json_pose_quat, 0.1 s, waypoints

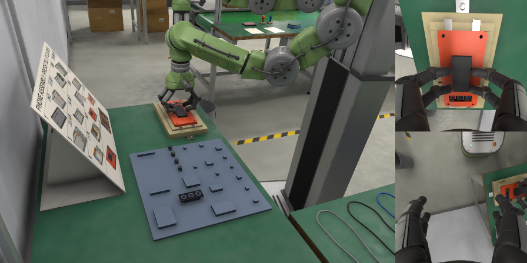R 472 -241 213, 0 0 -100, 0 100 0, 126, tips 18 -74 147, 18 74 147, -18 74 147, -18 -74 147. L 492 33 32, 1 0 -100, 97 23 1, 32, tips 18 24 130, 18 -24 130, -18 -24 130, -18 24 130. Camera 558 938 537, -12 -83 -54, -99 12 5
{"right": {"position": [0.472, -0.241, 0.213], "rotation": [0.001, 0.000, -1.000, 0.000], "gripper": 0.126, "thumb": [0.018, -0.074, 0.147], "index": [0.018, 0.074, 0.147], "middle": [-0.018, 0.074, 0.147], "ring": [-0.018, -0.074, 0.147]}, "left": {"position": [0.492, 0.033, 0.032], "rotation": [0.004, 0.621, 0.784, 0.002], "gripper": 0.032, "thumb": [0.018, 0.024, 0.130], "index": [0.018, -0.024, 0.130], "middle": [-0.018, -0.024, 0.130], "ring": [-0.018, 0.024, 0.130]}}

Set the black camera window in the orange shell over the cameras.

{"left": {"position": [0.492, 0.032, 0.041], "rotation": [0.001, 0.617, 0.787, 0.001], "gripper": 0.033, "thumb": [0.018, 0.025, 0.130], "index": [0.018, -0.025, 0.131], "middle": [-0.018, -0.025, 0.131], "ring": [-0.018, 0.025, 0.131]}}
